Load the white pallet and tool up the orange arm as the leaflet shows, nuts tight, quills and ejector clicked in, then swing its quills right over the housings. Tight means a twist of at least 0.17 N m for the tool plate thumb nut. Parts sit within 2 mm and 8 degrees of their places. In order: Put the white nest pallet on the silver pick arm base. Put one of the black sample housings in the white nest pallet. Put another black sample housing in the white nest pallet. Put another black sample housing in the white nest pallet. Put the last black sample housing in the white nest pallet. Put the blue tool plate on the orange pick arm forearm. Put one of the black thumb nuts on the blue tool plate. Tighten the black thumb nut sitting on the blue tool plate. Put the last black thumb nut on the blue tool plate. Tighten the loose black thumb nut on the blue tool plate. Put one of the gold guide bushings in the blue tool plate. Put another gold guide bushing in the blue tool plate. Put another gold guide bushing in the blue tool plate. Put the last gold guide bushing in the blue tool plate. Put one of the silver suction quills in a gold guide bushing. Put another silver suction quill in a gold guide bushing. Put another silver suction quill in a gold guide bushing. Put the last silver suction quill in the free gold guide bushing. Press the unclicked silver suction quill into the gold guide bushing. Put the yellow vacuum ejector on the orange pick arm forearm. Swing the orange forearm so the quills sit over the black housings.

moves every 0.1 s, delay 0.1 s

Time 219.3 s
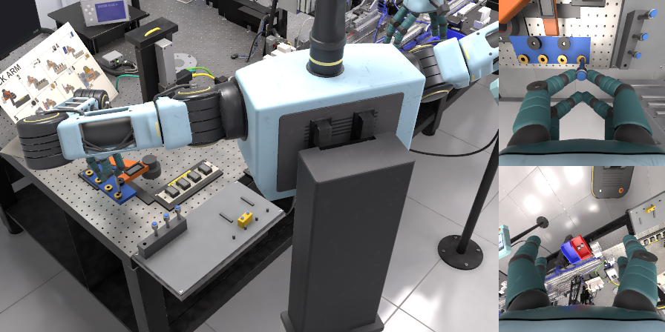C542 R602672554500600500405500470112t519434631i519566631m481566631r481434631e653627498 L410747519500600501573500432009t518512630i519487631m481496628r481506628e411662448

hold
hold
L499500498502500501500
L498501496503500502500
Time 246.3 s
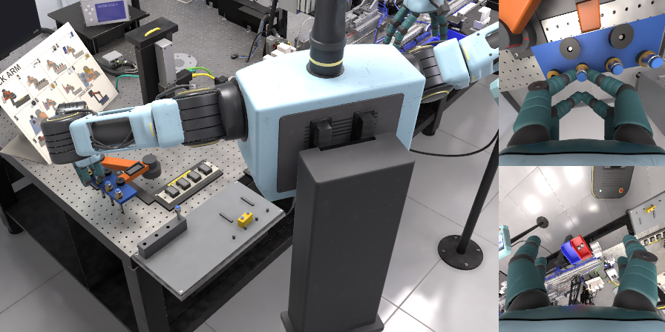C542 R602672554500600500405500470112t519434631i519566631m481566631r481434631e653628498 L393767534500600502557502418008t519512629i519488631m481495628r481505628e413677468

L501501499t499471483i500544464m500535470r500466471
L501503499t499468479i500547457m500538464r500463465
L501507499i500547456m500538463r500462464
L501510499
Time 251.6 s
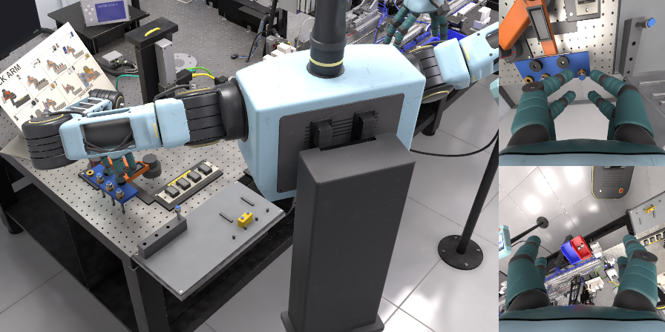C542 R602672554500600500405500470112t519434631i519566631m481566631r481434631e653628498 L417751524499600502564502423021t518518631i519482631m481482630r481517631e411667453

L565523473499493498500
L561531475499494498500r500501500
L555535477499494499500
L544532481
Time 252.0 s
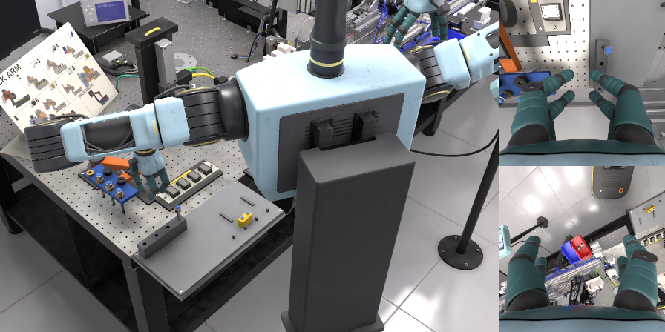C542 R602672554500600500405500470112t519434631i519566631m481566631r481434631e653628498 L440760515499600500570501429021t518519631i519481631m481481631r481519631e411669453

L531525486500497499500
L518515491500498499500
hold
hold
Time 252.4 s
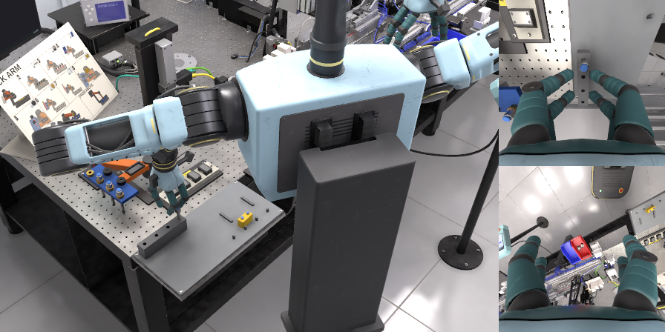C542 R602672554500600500405500470112t519434631i519566631m481566631r481434631e653628498 L449767511500600500573500431021t518519631i519481631m481481631r481519631e412675456

hold
hold
hold
L500508499e500501505
L500516499
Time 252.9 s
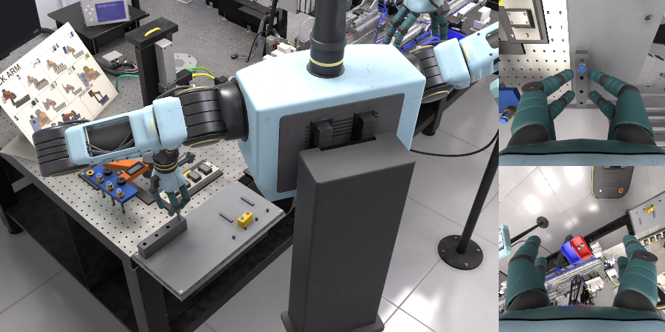C542 R602672554500600500405500470112t519434631i519566631m481566631r481434631e653628498 L450768511500600500573500432021t518519631i519481631m481481631r481519631e412675456

L500520499
L500519498
L501513498
L500507498
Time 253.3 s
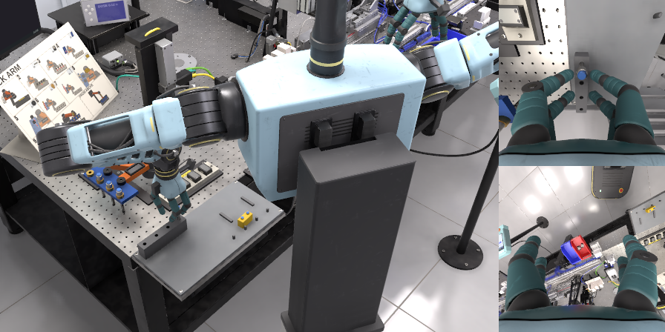C542 R602672554500600500405500470112t519434631i519566631m481566631r481434631e653628498 L450774511500600500573500432021t518519631i519481631m481481631r481519631e412677458

hold
Lt500495500i500504500m500504500r500496500
hold
Lt500495500i500504500m500504500r500496500
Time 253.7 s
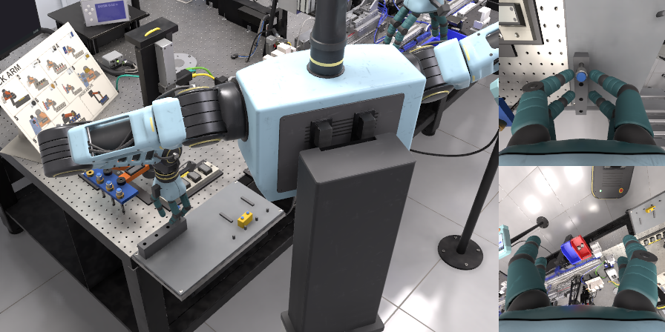C542 R602672554500600500405500470112t519434631i519566631m481566631r481434631e653628498 L450775510500600500573500432018t518516631i519483631m481483631r481518631e413678459

Lt500495500i500504500m500504500r500496500
Lt501500500i500499500m500504500r500496500
Lm500504500r500496500
Lt500496499i500505499m500503499r500497499
